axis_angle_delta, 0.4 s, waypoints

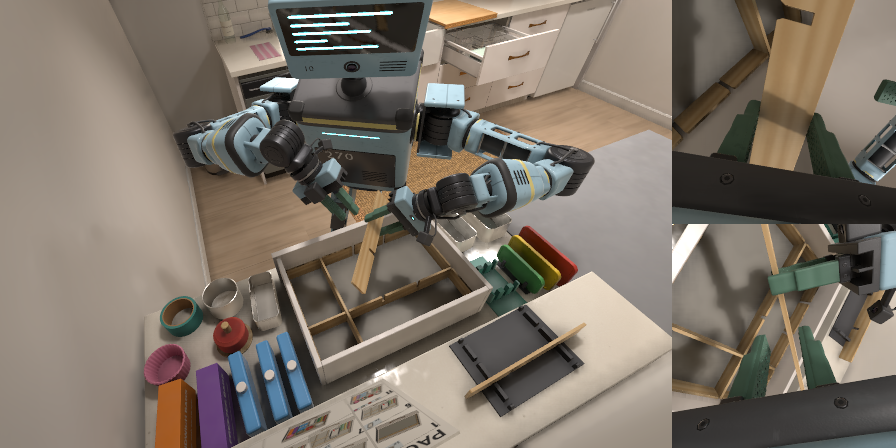R 458 62 287, 0 61 -79, -1 79 61, 29. L 419 123 216, 0 -79 -62, 0 -62 79, 44. Base. Camera 957 198 802, -65 -21 -73, -26 97 -6

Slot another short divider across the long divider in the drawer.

right position: -0.1 5.3 -6.7; rotation: -0.99 0.03 -0.14 2.3
left position: 0.0 0.0 0.0; rotation: 0.02 -0.93 -0.38 0.1; gripper: 3.4
base: 0.0 0.0 0.0
